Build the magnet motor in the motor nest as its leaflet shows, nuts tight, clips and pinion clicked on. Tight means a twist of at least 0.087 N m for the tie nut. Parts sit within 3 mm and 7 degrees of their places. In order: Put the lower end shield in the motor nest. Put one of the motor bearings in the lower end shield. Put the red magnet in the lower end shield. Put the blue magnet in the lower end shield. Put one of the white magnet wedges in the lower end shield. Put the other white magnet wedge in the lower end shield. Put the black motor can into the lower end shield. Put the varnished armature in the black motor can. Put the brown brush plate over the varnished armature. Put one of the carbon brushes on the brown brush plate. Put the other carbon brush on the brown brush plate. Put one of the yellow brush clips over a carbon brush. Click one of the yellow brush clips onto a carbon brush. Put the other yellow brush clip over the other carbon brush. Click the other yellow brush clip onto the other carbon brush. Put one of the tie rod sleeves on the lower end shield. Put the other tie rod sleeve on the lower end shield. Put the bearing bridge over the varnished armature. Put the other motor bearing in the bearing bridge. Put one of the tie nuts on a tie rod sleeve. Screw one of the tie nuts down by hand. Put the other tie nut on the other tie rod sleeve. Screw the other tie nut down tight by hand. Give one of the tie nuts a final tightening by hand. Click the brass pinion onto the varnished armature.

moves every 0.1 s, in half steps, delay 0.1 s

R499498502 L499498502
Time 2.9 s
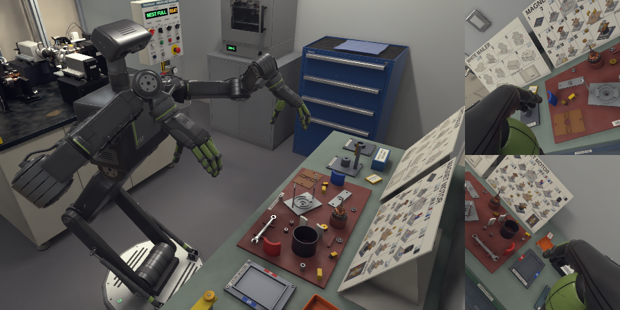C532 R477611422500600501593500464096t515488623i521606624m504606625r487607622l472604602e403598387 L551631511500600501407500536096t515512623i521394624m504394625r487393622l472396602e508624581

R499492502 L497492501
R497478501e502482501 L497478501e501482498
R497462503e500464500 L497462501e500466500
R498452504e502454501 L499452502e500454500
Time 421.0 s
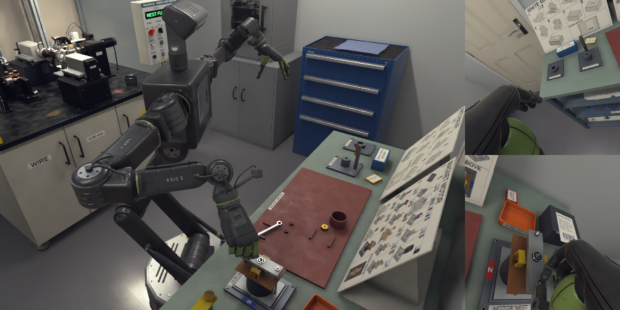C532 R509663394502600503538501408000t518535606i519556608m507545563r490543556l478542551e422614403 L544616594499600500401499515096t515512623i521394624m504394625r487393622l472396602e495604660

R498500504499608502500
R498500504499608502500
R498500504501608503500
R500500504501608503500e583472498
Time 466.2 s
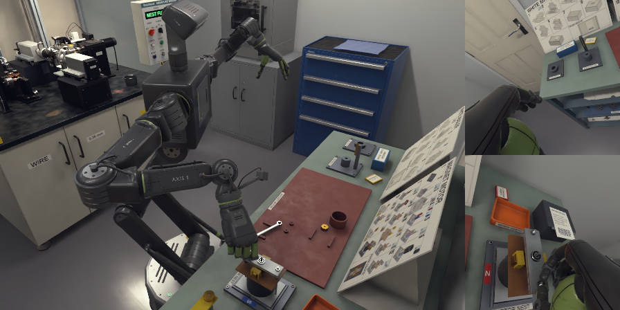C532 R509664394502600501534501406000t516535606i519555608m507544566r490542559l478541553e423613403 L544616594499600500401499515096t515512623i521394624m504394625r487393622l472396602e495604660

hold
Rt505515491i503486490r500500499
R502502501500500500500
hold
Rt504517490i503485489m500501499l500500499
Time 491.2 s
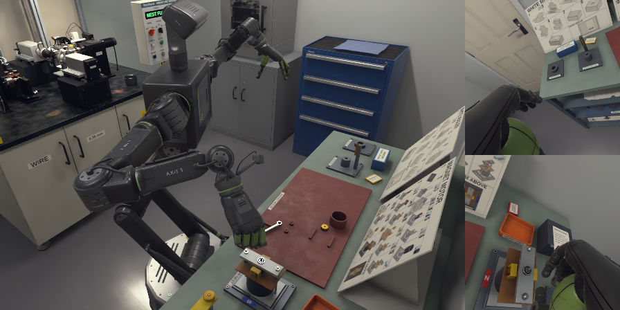C532 R511651393501600502558501419006t517532607i518562607m506543574r490540566l478539559e422616404 L544616594499600500401499515096t515512623i521394624m504394625r487393622l472396602e495604660

R515496491501450498500
R515498491500450500500e494510504
R515498491500448500500
R515498491500448500500
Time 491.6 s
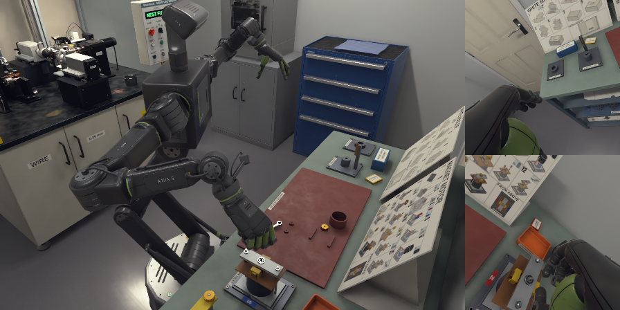C532 R514650390501600501584500446006t517532607i518562607m506543574r490540566l478539559e419618405 L544616594499600500401499515096t515512623i521394624m504394625r487393622l472396602e495604660

R514498493498450499500
R514498493499450497500
R515496491501450498500
R513496490500450500500e529498488
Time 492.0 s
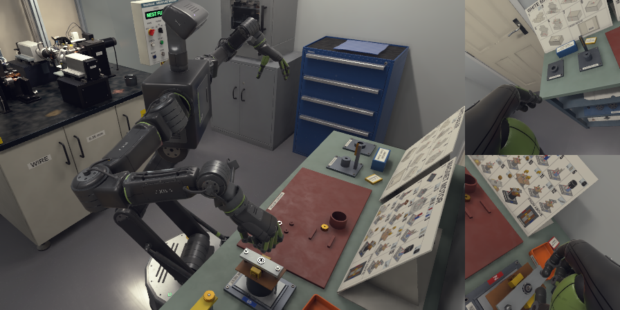C532 R518650389502600501598498480006t517532607i518562607m506543574r490540566l478539559e421617404 L544616594499600500401499515096t515512623i521394624m504394625r487393622l472396602e494604660

R514498493500448500500
R514498493500448500500
R515498491498450499500
R515496491498450499500
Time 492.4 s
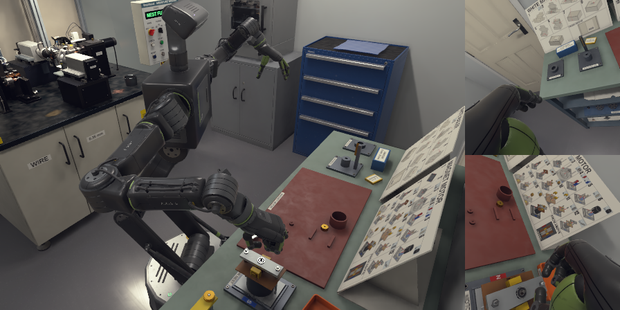C532 R521649386502600502598498518006t517532607i518562607m506543574r490540566l478539559e427615401 L544616594499600500401499515096t515512623i521394624m504394625r487393622l472396602e494603660

R514498493500450500500
R512498492500450500500
R512498492500450500500
R514498493500448500500
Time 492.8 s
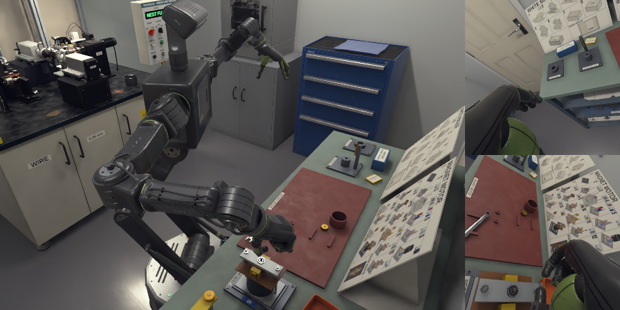C532 R524649384502600501585498553006t517532607i518562607m506543574r490540566l478539559e437609398 L544616594499600500401499515096t515512623i521394624m504394625r487393622l472396602e494603660

R514502493498448499500
R514508493498450499500
R514516493500450500500
R511528494499456502500
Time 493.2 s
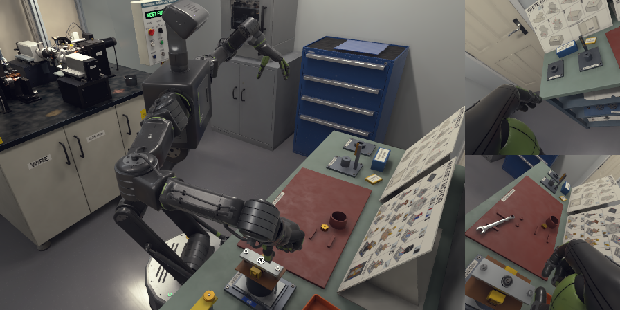C532 R527650382502600501559498580006t517532607i518562607m506543574r490540566l478539559e451603397 L544616593499600500401499515096t515512623i521394624m504394625r487393622l472396602e494603660

R508542497499468502500
R503542499500480500500
R500522500
hold
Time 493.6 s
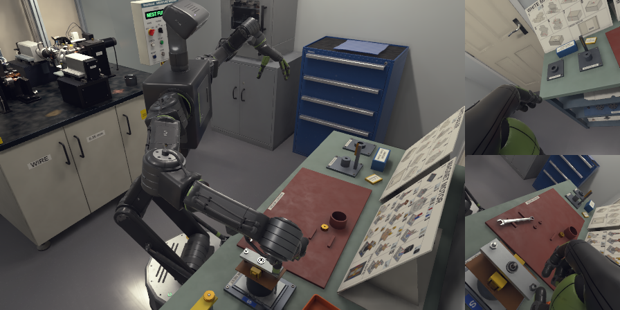C532 R529659381501600501538498593006t517532607i518562607m506543574r490540566l478539559e463601398 L545616593499600500401499515096t515512623i521394624m504394625r487393622l472396602e494603660

R497496501498500499500
hold
hold
hold
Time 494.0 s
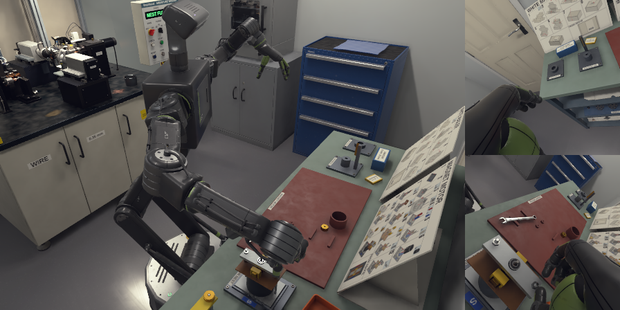C532 R529659381502600501537499593006t517532607i518562607m506543574r490540566l478539559e464602398 L544616594499600500401499515096t515512623i521394624m504394625r487393622l472396602e494603660

hold
R497496503
hold
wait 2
R499506502
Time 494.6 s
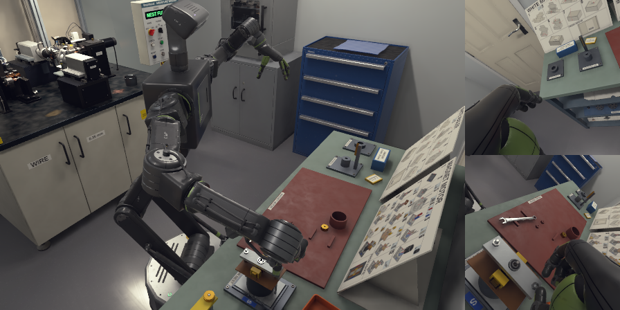C532 R529659381502600501537499593006t517532607i518562607m506543574r490540566l478539559e463602398 L544616593499600500401499515096t515512623i521394624m504394625r487393622l472396602e494603660

R499516502
R499518502
R499512502
R499506502
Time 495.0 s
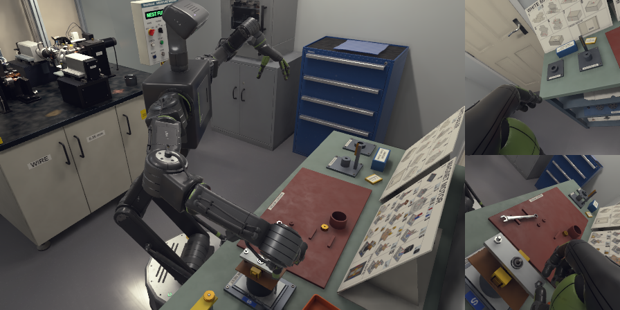C532 R529662381502600501537499593006t517532607i518562607m506543574r490540566l478539559e464602398 L544616593499600500401499515096t515512623i521394624m504394625r487393622l472396602e494604660

hold
hold
hold
R497496501500538500500
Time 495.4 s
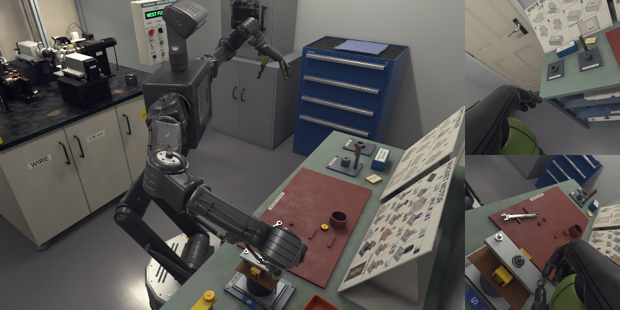C532 R529663381502600501537499593006t517532607i518562607m506543574r490540566l478539559e464603398 L544616593499600500401499515096t515512623i521394624m504394625r487393622l472396602e494603660

R498498499500576500500
R494496498501592498500
R496496498499594497500
R496496498498594499500
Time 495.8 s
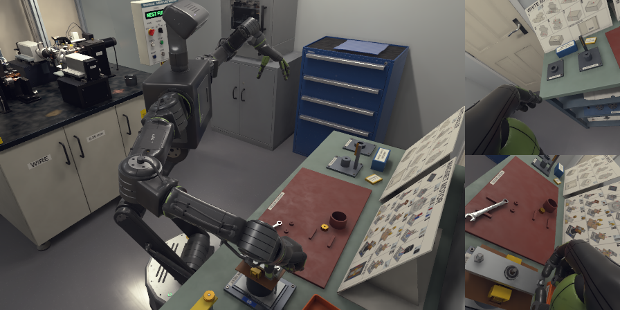C532 R529663380501600501579498562006t517532607i518562607m506543574r490540566l478539559e450605397 L544616593499600500401499515096t515512623i521394624m504394625r487393622l472396602e494603660

R497496501500586500500e428528516
R499496502501556498500
hold
R499500502500504500500
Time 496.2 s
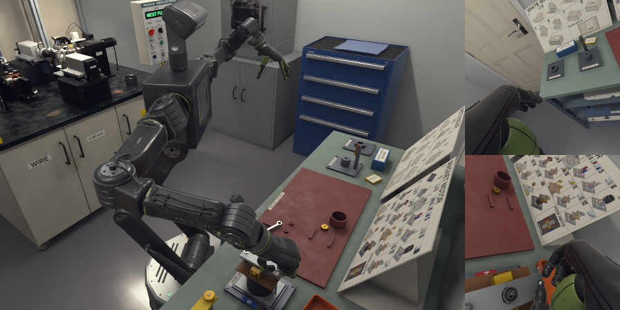C532 R529663380502600501599498516006t517532607i518562607m506543574r490540566l478539559e435610399 L544616594499600500401499515096t515512623i521394624m504394625r487393622l472396602e495604660

hold
R500498500
hold
hold
R499496502498492499500
